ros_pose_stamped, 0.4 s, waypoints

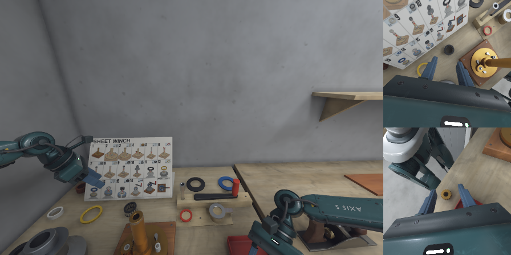R 223 -230 80, -33 66 -67, 89 45 1, 52. L 575 182 206, 21 -45 -87, -89 -45 1, 46. Base. Head -18 19. Camera 118 -28 542, 90 -28 -33, -30 -95 0
right_pose: {position: {x: 0.2231, y: -0.2301, z: 0.0804}, orientation: {x: -0.477, y: -0.780, z: -0.216, w: 0.341}}
right_gripper: {position: 0.0522}
left_pose: {position: {x: 0.5745, y: 0.1818, z: 0.2064}, orientation: {x: 0.823, y: -0.507, z: 0.215, w: 0.141}}
left_gripper: {position: 0.0460}
base: {forward: 0.0000, left: 0.0000, turn_left: 0.000}
head: {pan: -0.306, tilt: 0.340}

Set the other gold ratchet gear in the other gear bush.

right_pose: {position: {x: 0.2087, y: -0.2254, z: 0.0490}, orientation: {x: -0.422, y: -0.802, z: -0.200, w: 0.373}}
right_gripper: {position: 0.0528}
left_pose: {position: {x: 0.5747, y: 0.1819, z: 0.2060}, orientation: {x: 0.822, y: -0.508, z: 0.215, w: 0.140}}
base: {forward: -0.0006, left: 0.0001, turn_left: 0.000}
